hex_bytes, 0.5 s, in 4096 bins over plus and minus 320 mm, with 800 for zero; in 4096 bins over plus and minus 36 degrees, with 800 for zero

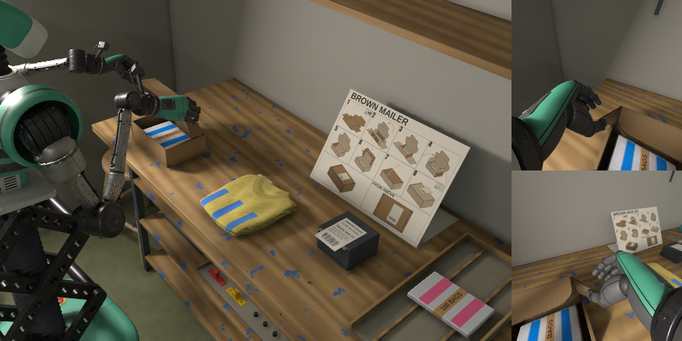R -214 858 1527, 18 72 66, 98 -20 -6, 31, tips 15 24 125, 21 70 126, 4 70 125, -12 70 121, -27 72 109. L -396 856 1758, 70 71 5, -12 19 -97, 31, tips 15 -24 124, 21 -70 126, 4 -69 126, -13 -70 121, -28 -72 109. Base. Camera 1060, 0 58 82, 100 0 0

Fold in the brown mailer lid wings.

81A7E48D37B97F68B6AEA80080080080080080080080080080080080080080080080980291978D7C9869ADB800800800800800800800800800800800800800800800800800800
